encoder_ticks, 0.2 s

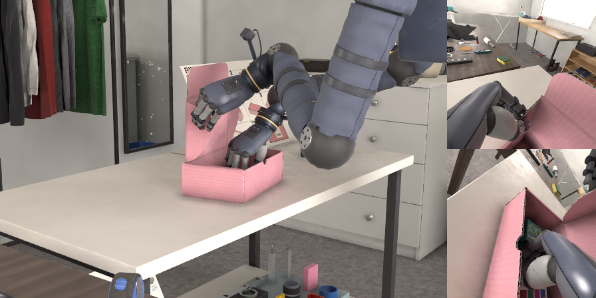R joints 45 14 -71 69 64 -46 -46, 532 34 18, 18 -4 -98, 8 100 -3, 2, tips 15 38 124, 21 53 124, 4 56 125, -12 56 122, -27 58 109. L joints 14 8 -32 110 -37 -94 118, 554 169 189, 69 -11 -71, -16 -99 0, 4, tips 15 -37 124, 20 -56 127, 2 -56 125, -13 -57 121, -27 -52 109. Torso joints 789. Base. Camera -441 1198 413, 66 -73 -21, -74 -67 0
2558,2210,1245,2830,2781,1529,1521,2,15,38,124,21,53,124,4,56,125,-12,56,122,-27,58,109,2205,2135,1683,3296,1624,978,3392,4,15,-37,124,20,-56,127,2,-56,125,-13,-57,121,-27,-52,109,789,0,0,2048

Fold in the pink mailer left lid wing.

2550,2199,1241,2800,2787,1538,1502,15,16,38,124,23,80,129,4,56,125,-12,57,122,-28,59,109,2210,2133,1685,3290,1631,982,3390,14,15,-32,124,21,-63,125,2,-60,125,-12,-60,121,-27,-61,109,787,0,0,2048
